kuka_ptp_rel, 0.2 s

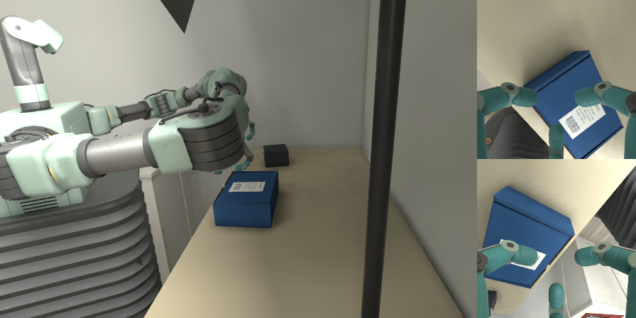R joints 97 30 -82 104 137 -105 -42, 464 -62 980, -3 25 -97, -87 48 15, 46, tips 0 -31 133, 27 15 132, -27 15 132. L joints 88 41 -72 95 -132 107 -10, 591 197 972, 30 -17 -94, 82 -46 34, 46, tips 0 31 132, 27 -16 132, -27 -15 132. Torso joints 291. Base. Camera 286 -833 1273, 25 91 -32, 95 -29 -9

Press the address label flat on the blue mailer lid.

R: PTP_REL {A1 -0.03, A2 0.04, A3 0.01, A4 -0.11, A5 0.20, A6 -0.03, A7 -0.10}
R: GRIP(46.1)
L: GRIP(46.2)
